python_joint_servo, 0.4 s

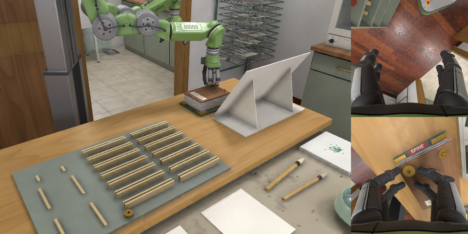R joints -11 17 63 7 34 -106 125, 598 -97 80, 0 0 -100, 16 -99 0, 35, tips 18 -26 146, 18 25 146, -18 18 144, -18 -18 144. L joints 24 -25 88 50 60 -148 17, 438 354 168, 0 -1 -100, -94 33 0, 126, tips 19 74 147, 18 -74 147, -18 -74 147, -18 74 147. Torso joints 799. Base. Camera 352 -1447 651, 5 87 -49, 100 -5 2
right.servo_j([-0.190, 0.301, 1.102, 0.127, 0.590, -1.850, 2.182])
right.gripper.move(0.035)
right.move_thumb(0.018, -0.026, 0.146)
right.move_index(0.018, 0.025, 0.146)
right.move_middle(-0.018, 0.018, 0.144)
right.move_ring(-0.018, -0.018, 0.144)
left.servo_j([0.417, -0.444, 1.530, 0.879, 1.056, -2.584, 0.294])
left.gripper.move(0.126)
left.move_thumb(0.019, 0.074, 0.147)
left.move_index(0.018, -0.074, 0.147)
left.move_middle(-0.018, -0.074, 0.147)
left.move_ring(-0.018, 0.074, 0.147)
torso.move(0.799)
base.move(0.000, 0.000, 0.000)

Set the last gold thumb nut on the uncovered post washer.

right.servo_j([-0.190, 0.298, 1.119, 0.123, 0.596, -1.864, 2.188])
right.gripper.move(0.034)
right.move_thumb(0.018, -0.025, 0.147)
right.move_index(0.018, 0.025, 0.147)
right.move_middle(-0.018, 0.025, 0.146)
right.move_ring(-0.018, -0.025, 0.146)
left.move_middle(-0.018, -0.073, 0.147)
left.move_ring(-0.018, 0.074, 0.146)
